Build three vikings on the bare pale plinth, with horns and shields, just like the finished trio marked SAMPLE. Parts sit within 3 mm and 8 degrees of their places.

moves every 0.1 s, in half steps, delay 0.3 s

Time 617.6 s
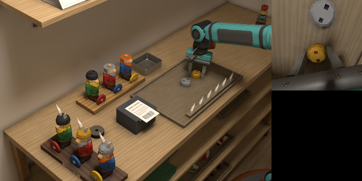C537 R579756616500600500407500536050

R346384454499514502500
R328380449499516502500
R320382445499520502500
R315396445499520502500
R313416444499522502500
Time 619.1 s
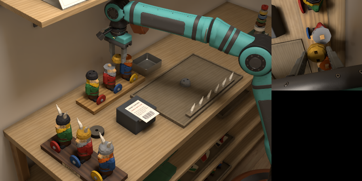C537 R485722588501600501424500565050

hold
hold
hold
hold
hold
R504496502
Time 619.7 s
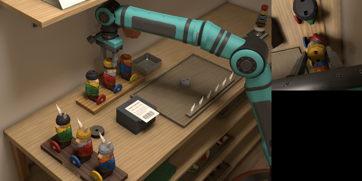C537 R480725587500600500425500566050

R505496503
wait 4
R503498499
R503500499
R503502499
R503502499
R503504499
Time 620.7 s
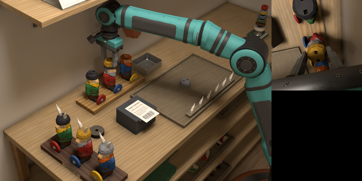C537 R481725587500600500425500566050

R503504499
R503504499
hold
R502500501
hold
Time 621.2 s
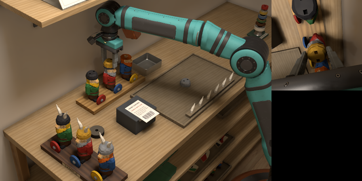C537 R481726587500600500425500566050

hold
R504502500
R504506500
R504506500
R503506499
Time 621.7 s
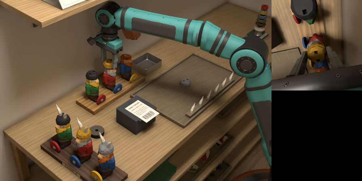C537 R481727587500600500425500566050

hold
R503500499500500500513
hold
hold
hold
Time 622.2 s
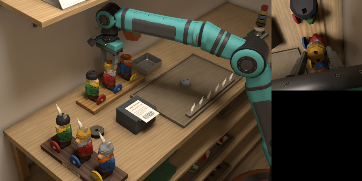C537 R481728587500600500425500566061

R502494501
R502484501
R506470501
R523452503500502500500
R546442506500504500500
R580448511500508500500
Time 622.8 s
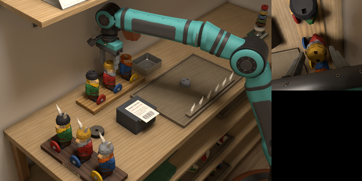C537 R481727587500600500425500566063

R609464515499510502500
R642484520500512500500
R665500523500514500500
R680518526500518500500
R686536527500520500500
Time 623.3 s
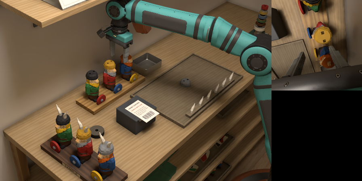C537 R496719590500600500428500569063

R686556527500520500500
R686574527501520498500
R682588525501518498500
R676596524501516498500
R656592520501514498500
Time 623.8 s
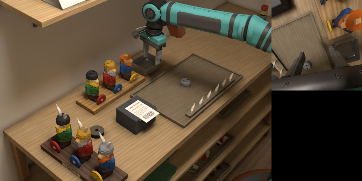C537 R533727595499600500438500578063

R628580517501512498500
R590562512501508498500
R559544507501506498500
R532526503
hold
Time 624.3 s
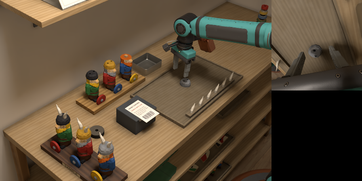C537 R562744599499600500446500584063

hold
hold
hold
hold
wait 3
R499508497
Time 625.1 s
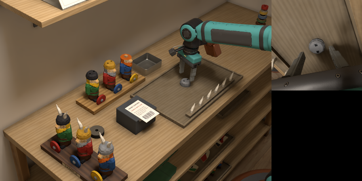C537 R566748600500600500447500585063

R499522497
R501536498
R501542498
R503538499
R501532498
R501522498
R500514500
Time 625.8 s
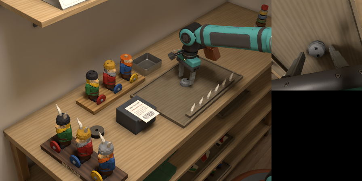C537 R566755600500600500447500585063

hold
hold
hold
R503498499500500500480
hold
